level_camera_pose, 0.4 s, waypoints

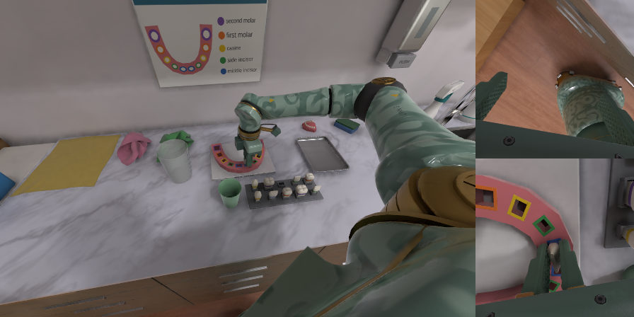R 37 460 443, 0 100 0, 29 0 -96, 13. L -457 452 -42, 0 100 0, 79 0 62, 110. Base. Head -38 45. Camera 508, 0 71 71, 100 0 0
R509615361500600500529500404013 L386613240500600500579500562110 B500500500 E500500

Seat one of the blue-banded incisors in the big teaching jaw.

R509614361499600500529500404000 E501500
